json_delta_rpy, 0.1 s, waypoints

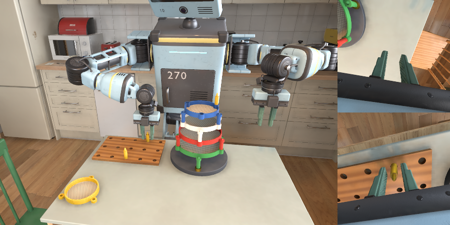R 307 -161 145, 0 0 -100, -1 100 0, 30. L 406 306 302, 0 0 -100, 0 100 0, 26. Base. Camera 1178 65 673, -90 -13 -41, -14 99 0

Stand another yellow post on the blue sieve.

{"right": {"position": {"x": 0.0, "y": 0.1, "z": -2.9}, "rotation": {"roll": 0.4, "pitch": 0.2, "yaw": -0.1}, "grip": 0.00}, "left": {"position": {"x": 0.4, "y": -0.7, "z": 0.3}, "rotation": {"roll": 0.0, "pitch": -0.1, "yaw": 0.0}}, "base": {"forward": -0.2, "left": -0.1, "turn_left": 0.0}}
